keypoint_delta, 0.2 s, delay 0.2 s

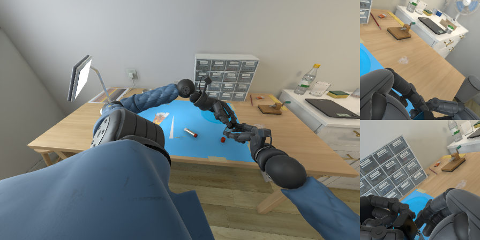R 204 335 349, -59 40 70, 78 7 62, 39, tips 17 18 124, 26 74 125, 6 74 125, -13 40 67. L 199 304 364, 50 49 -72, -69 -28 -67, 9, tips 16 -28 123, 25 -62 125, 6 -45 63, -14 -43 56. Camera 472, 0 62 78, 100 0 0

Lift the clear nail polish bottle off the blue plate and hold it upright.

R496498505510502509489500492t500508500i499492500m500492500r500500500 L500500500506502506494497494t506477492i498522491m500500500r500501500
